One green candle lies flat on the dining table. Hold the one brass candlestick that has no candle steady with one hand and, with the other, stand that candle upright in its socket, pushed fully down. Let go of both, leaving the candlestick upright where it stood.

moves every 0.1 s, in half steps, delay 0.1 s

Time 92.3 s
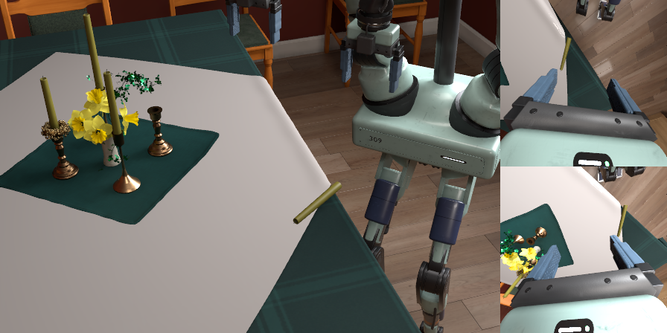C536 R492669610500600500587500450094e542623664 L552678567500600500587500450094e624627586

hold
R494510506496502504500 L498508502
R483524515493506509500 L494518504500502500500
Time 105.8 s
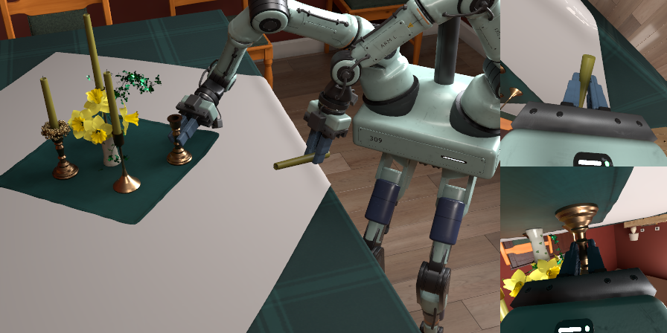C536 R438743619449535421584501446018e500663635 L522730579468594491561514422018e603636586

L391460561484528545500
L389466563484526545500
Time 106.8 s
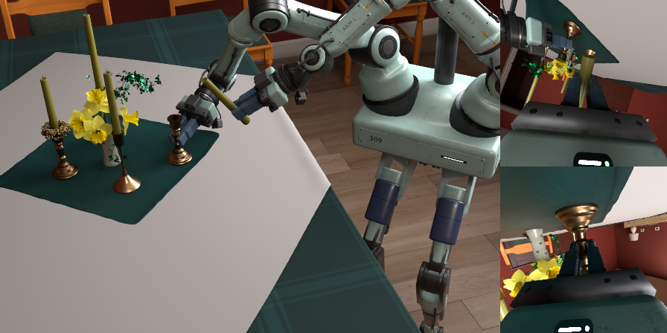C536 R438743619449535421584501446018e500662635 L478715605416554497514518403018e588641619

L389468563484526547500
L386474555484526547500
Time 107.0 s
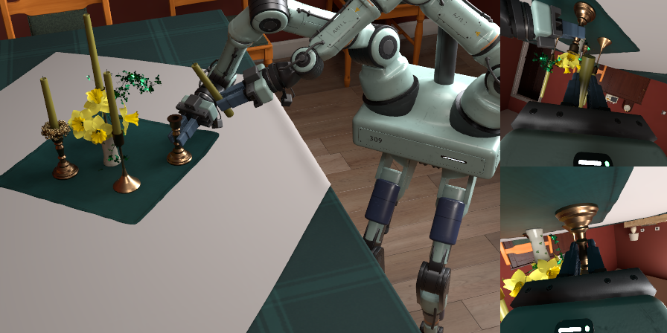C536 R438743619449535421584501446018e500663635 L467710612408540503502513401018e583647627

L383482547484526545500
L385498537487522537500
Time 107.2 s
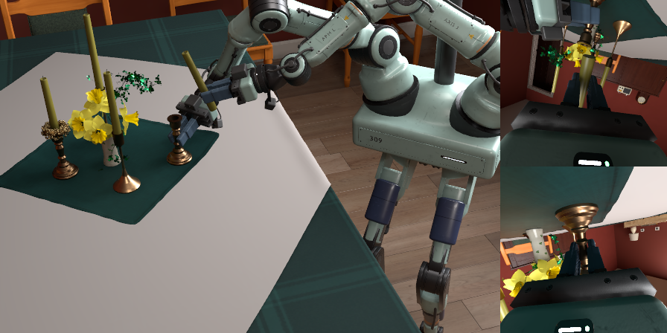C536 R438743619449535421584501446018e500663635 L457708618404527509493508401018e578654631

L392512529490516527500
L419528517
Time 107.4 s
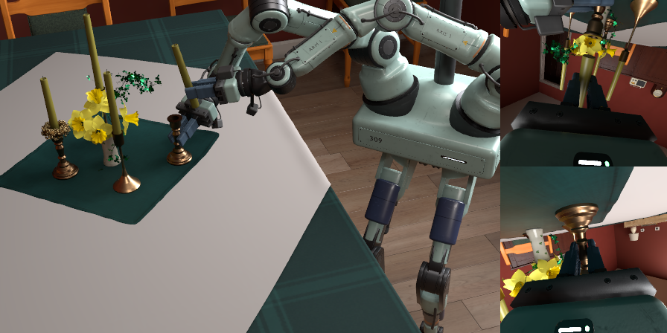C536 R438743619449535421584501446018e500662635 L447707621403517515485502401018e572664630

L448534504
L474532498500500502500
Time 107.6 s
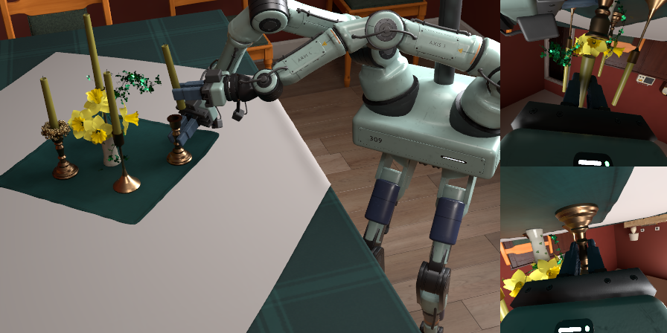C536 R438743619449535421584501446018e500662635 L440710623402513517483500402018e567674627

L488524495
L494514496
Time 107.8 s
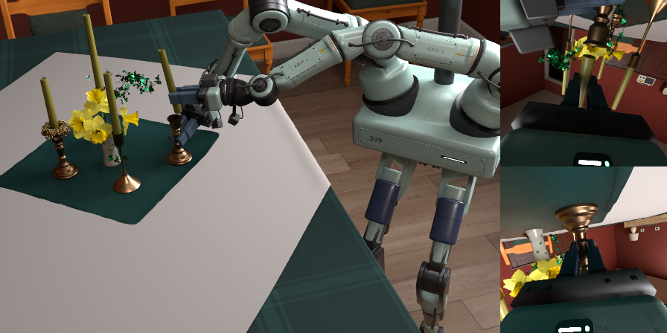C536 R438743619449535421584501446018e500662635 L439712623402513517483500402018e565679625

L498508498
hold
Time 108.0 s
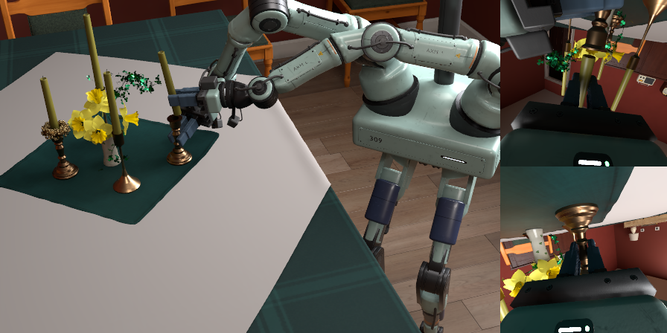C536 R438743619449535421584501446018e500663635 L438713623402512517483500402018e565681625

hold
hold
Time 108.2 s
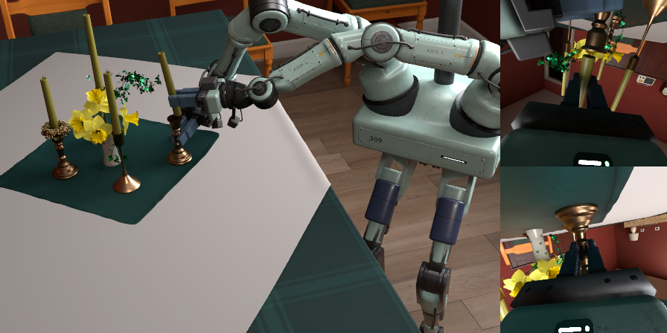C536 R438743619449535421584501446018e500663635 L438713622402513517483500401018e565681625

L498502498
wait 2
L494504494
L489506491
L489510491
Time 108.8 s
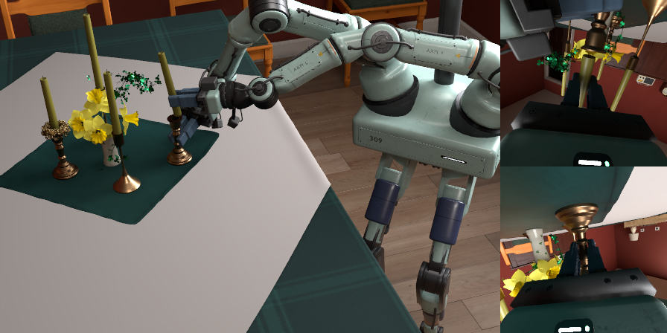C536 R438743619449535421584501446018e500663635 L438713622402512517483500402018e565681624

L494510494
L496510498
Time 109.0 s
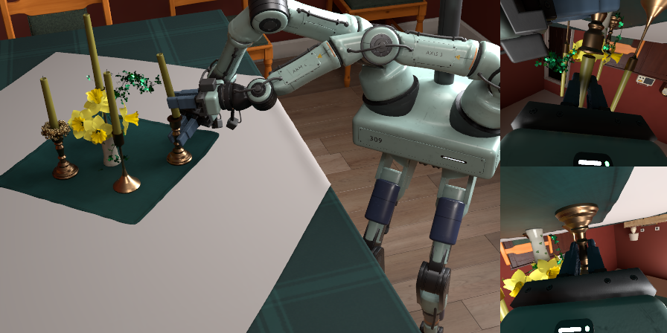C536 R438743619449535421584501446018e500663635 L437714621402513517483500401018e564683623

L498510500
L494508500
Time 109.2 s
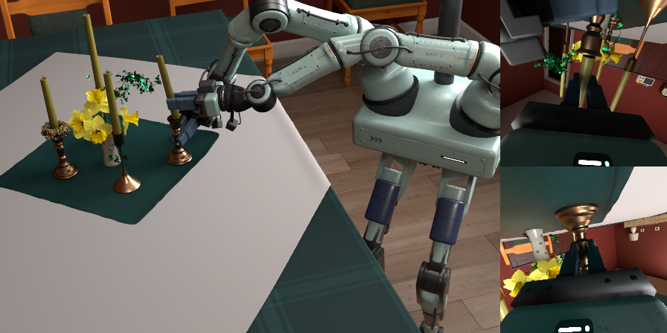C536 R438743619449535421584501446018e500663635 L437715621402513517483500401018e564684623

L492506501498500502500
L492506501500500504500
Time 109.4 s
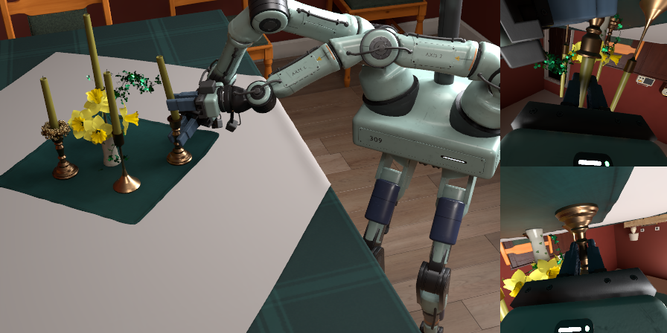C536 R438743619449535421584501446018e500663635 L437715621402512517483500402018e564684623

L494506498501498508500
L496506498503500510500
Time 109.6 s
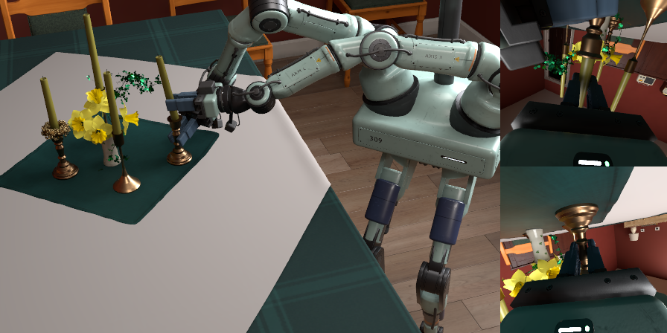C536 R438743619449535421584501446018e500663635 L436716621402511517483499402018e564685623

L498504500501500510500
L498506500501500508500
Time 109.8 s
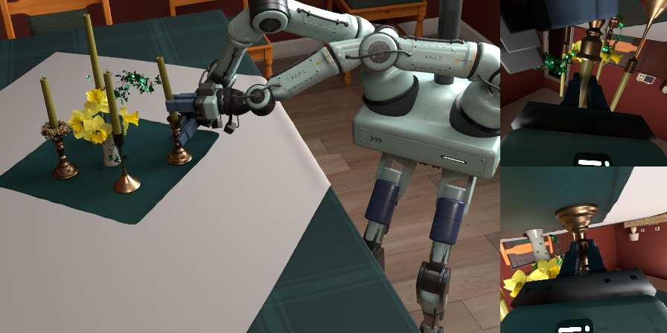C536 R438743619449535421584500446019e500663635 L436716621402509517483500401018e564687623

L500508500501500508500
L502510500503500508500
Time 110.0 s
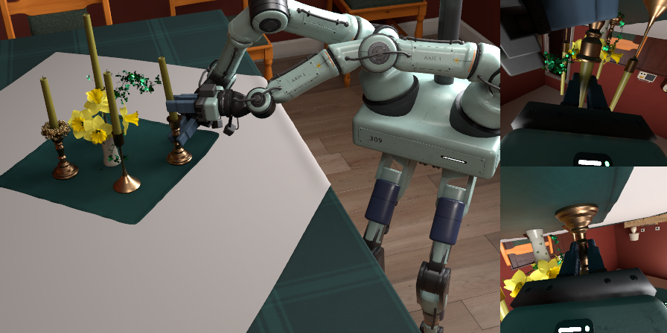C536 R438743619449535421584500446019e500663635 L437716621402506517483499401018e564687623

L504510500503500510500
hold
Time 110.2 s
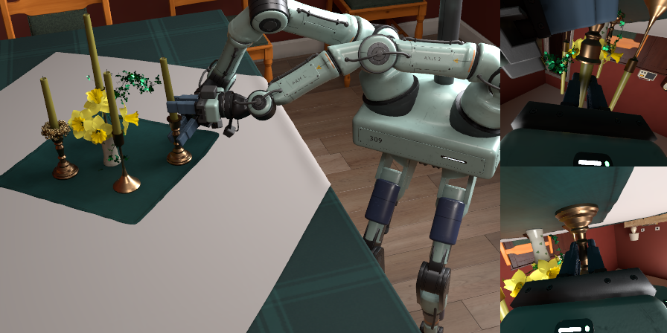C536 R438743619449535421584500446018e500663635 L437717621402504517483500401018e564688623

R506522498 L500504498500500506500
hold
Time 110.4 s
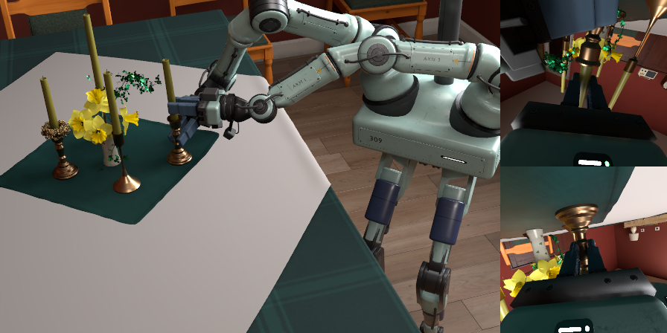C536 R438743619449535421584501446018e500663635 L437718621401501517483500401018e563689624

hold
hold
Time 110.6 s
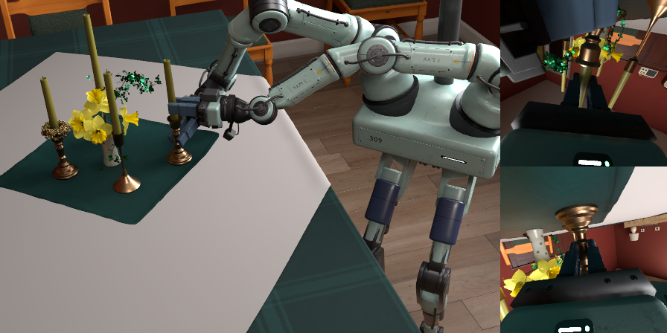C536 R438743619449535421584501446018e500663635 L438718621401500517483500401018e563689624

L500506498500500502500
L500512498
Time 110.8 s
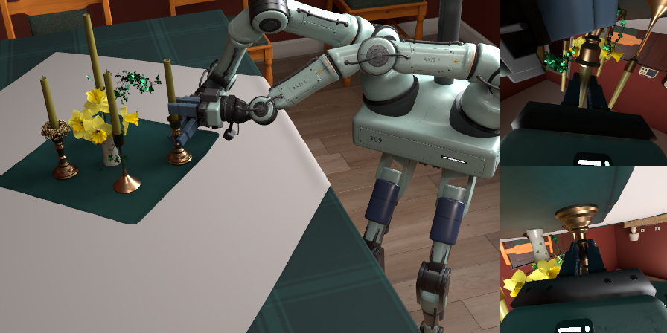C536 R438743619449535421584501446018e500663635 L438718621402500517483500402018e563689623

L500518498
L500520498500500502500
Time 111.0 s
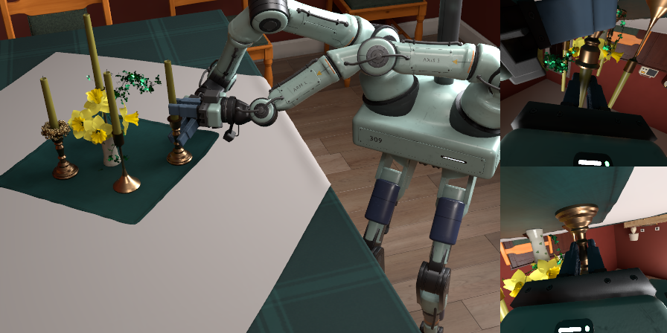C536 R438743619449535421584501446018e500663635 L438719621402499517483500402018e563690623

L500518498
L498516498
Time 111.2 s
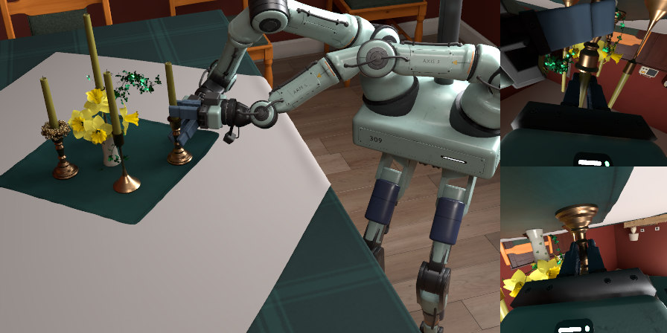C536 R438743619449535421584501446018e500663635 L438720621402498517483500402018e563691623

hold
hold
